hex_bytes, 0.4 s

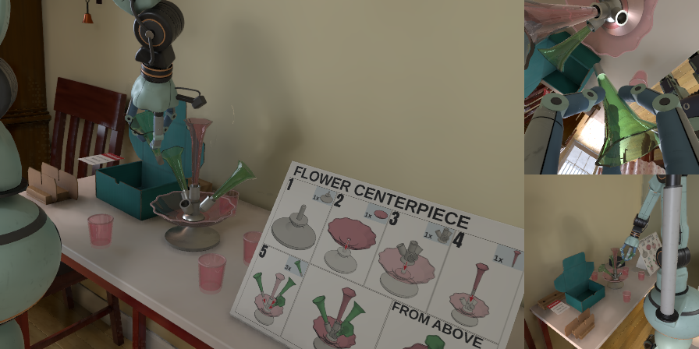R -210 264 983, -11 93 35, -59 22 -77, 19, tips 0 -17 146, 15 9 146, -16 9 146. Base. Camera 1306, 3 31 95, 100 -9 0

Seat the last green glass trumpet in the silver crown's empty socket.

B3992498688D774B24F84800800800800800800800800800800800800
